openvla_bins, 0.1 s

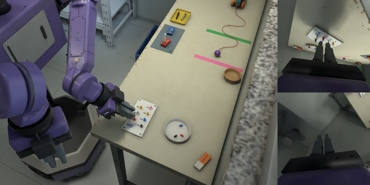R -172 137 518, 6 68 73, 91 -34 25, 11. L -29 65 805, 62 42 66, -8 -81 59, 11. Camera 740, 0 -59 -81

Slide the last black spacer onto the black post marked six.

142 127 139 141 137 144 31 132 113 129 128 125 130 31
